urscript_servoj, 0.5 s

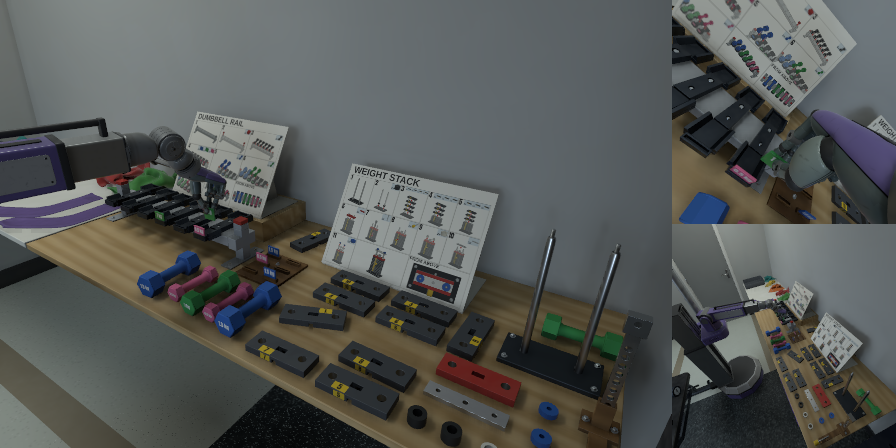R joints 20 91 93 9 -55 -19, 700 -200 170, 0 -4 -100, 100 -8 0, 0, tips 15 39 122, 24 54 121, 7 53 123, -8 28 65, -16 31 56. Torso joints 621. Base. Camera -129 -1003 630, 81 41 -41, 46 -89 2
servoj([0.3521, 1.5888, 0.093, 0.1579, -0.9597, -0.3290])
rq_move(255)
set_thumb([0.015, 0.039, 0.122])
set_index([0.024, 0.054, 0.121])
set_middle([0.007, 0.053, 0.123])
set_ring([-0.008, 0.028, 0.065])
set_little([-0.016, 0.031, 0.056])
set_torso([0.621])
set_base([0.000, 0.000, 0.0000])

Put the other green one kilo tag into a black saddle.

servoj([0.0696, 1.5983, 0.059, -0.0858, -0.9493, 0.0135])
set_thumb([0.016, 0.049, 0.117])
set_index([0.023, 0.050, 0.120])
set_middle([0.006, 0.048, 0.119])
set_ring([-0.008, 0.028, 0.064])
set_little([-0.016, 0.031, 0.057])
set_base([0.000, 0.000, -0.0001])
